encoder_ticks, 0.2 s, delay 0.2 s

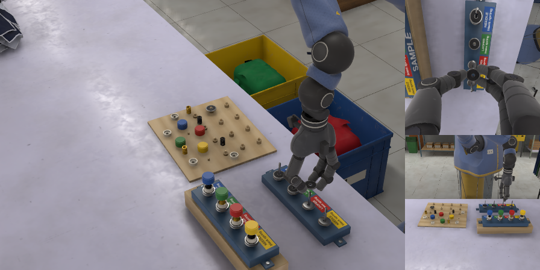R joints -32 135 23 117 -57 25 5, 660 -421 1013, 0 1 -100, -79 62 1, 19, tips 0 -23 176, 15 19 178, -15 20 177. Torso joints 626. Base. Camera 1848 -162 2124, -71 -32 -62, -38 92 -4
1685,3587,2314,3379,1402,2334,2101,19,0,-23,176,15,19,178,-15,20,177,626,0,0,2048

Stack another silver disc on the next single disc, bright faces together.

1678,3585,2312,3380,1407,2326,2103,5,0,-15,173,15,12,175,-15,13,175,626,0,0,2048
